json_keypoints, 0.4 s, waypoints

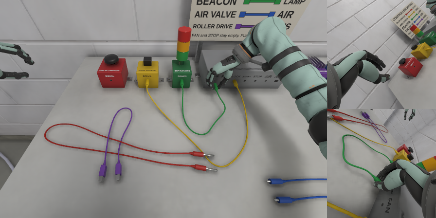R 635 -189 45, 0 0 -100, -2 100 0, 8, tips 13 28 104, 17 49 105, 3 48 105. L 540 346 188, 58 -28 -77, -69 34 -64, 21, tips 13 -23 105, 18 -56 105, 4 -56 105. Base. Head 0 34. Camera 211 0 408, 66 0 -75, 0 -100 0
{"right": {"points": [636.0, -189.5, 165.2, 635.7, -203.2, 45.1, 635.2, -175.2, 45.2], "thumb": [13.1, 27.8, 104.4], "index": [17.2, 48.6, 104.9], "middle": [3.3, 48.1, 105.5]}, "left": {"points": [470.5, 380.0, 280.0, 525.8, 353.4, 174.9, 553.9, 339.5, 201.1], "thumb": [13.2, -22.5, 104.6], "index": [17.8, -55.8, 105.0], "middle": [3.6, -56.1, 105.3]}, "base": [0.0, 0.0, 0.000], "head": [0.000, 0.602]}

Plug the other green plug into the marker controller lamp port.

{"right": {"points": [648.3, -187.8, 166.0, 649.2, -197.6, 46.0, 648.0, -177.6, 46.0], "thumb": [13.2, 39.7, 100.4], "index": [17.0, 42.5, 102.6], "middle": [3.7, 43.5, 102.9]}, "left": {"points": [470.8, 380.3, 279.8, 525.9, 353.7, 174.6, 554.2, 339.7, 201.0], "thumb": [13.5, -22.0, 104.5], "index": [18.4, -56.6, 104.8], "middle": [3.5, -55.9, 104.8]}, "head": [0.000, 0.600]}
